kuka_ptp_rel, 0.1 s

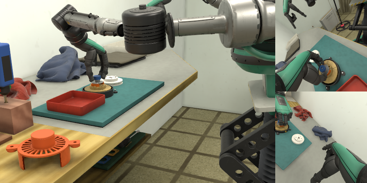R joints 51 77 -16 132 -106 91 -135, 429 -279 207, 0 0 -100, 100 0 0, 72, tips 15 -12 123, 16 105 124, 6 44 74, -10 40 67, -22 39 60. L joints 93 20 -81 58 118 -83 -76, 562 22 82, 1 0 -100, 37 93 0, 32, tips 15 -23 125, 24 -70 126, 6 -70 126, -10 -40 66, -22 -40 59. Torso joints 228. Base. Camera 170 1009 339, 24 -93 -28, -97 -24 -2

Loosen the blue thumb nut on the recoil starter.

R: PTP_REL {A1 0.34, A2 -0.34, A3 -0.19, A4 0.08, A5 -0.17, A6 0.38, A7 0.11}
R: GRIP(71.8)
L: PTP_REL {A1 -0.06, A2 -0.19, A3 0.14, A4 -0.38, A5 -0.16, A6 -0.33, A7 -0.93}
